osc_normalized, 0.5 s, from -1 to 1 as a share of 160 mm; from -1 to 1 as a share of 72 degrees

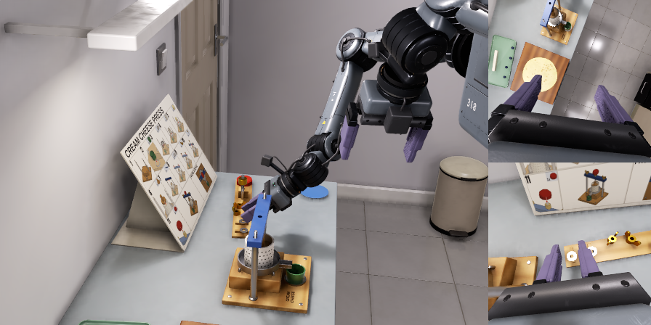R 489 -379 71, 74 -15 -65, -19 -98 1, 31. L 379 173 504, 1 -35 -94, -99 9 -4, 94. Base. Camera 729 1018 907, -14 -89 -44, -99 15 3

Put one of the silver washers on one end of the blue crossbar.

[0.012, -0.002, -0.084, 0.007, 0.000, 0.000, 0.34, 0.000, 0.000, 0.000, 0.000, 0.000, 0.000, -1.00, 0.000, 0.000, 0.000]
